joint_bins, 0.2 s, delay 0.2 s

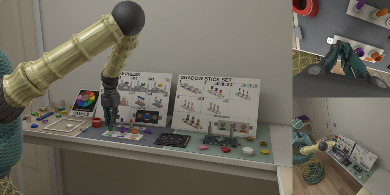R joints 132 36 38 125 -70 -53 41, 587 -152 67, -2 2 -100, 44 -90 -3, 11. Torso joints 575. Base. Camera -273 -1293 584, 67 69 -27, 71 -70 -1

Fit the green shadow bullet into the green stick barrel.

128 128 128 128 128 128 128 20 128 128 128 128
